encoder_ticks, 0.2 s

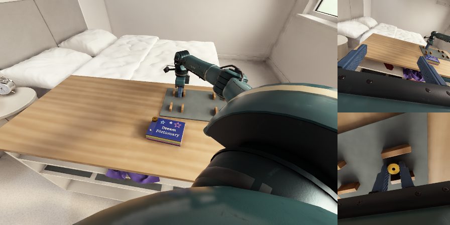R joints 59 54 -50 44 -112 87 -50, 505 -568 22, 0 1 -100, 57 -82 -1, 23. L joints 1 38 47 115 -67 82 -40, 390 371 311, 65 -76 -7, -76 -65 -1, 110. Torso joints 330. Base. Head -45 44. Camera 87 -58 502, 51 -51 -69, -71 -71 0
2716,2665,1477,2554,778,3036,1478,23,2059,2482,2587,3352,1282,2983,1589,110,330,0,0,2048,1536,2548

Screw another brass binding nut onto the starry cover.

2720,2669,1477,2560,778,3043,1481,0,2059,2482,2587,3351,1282,2983,1589,110,330,0,0,2048,1537,2548
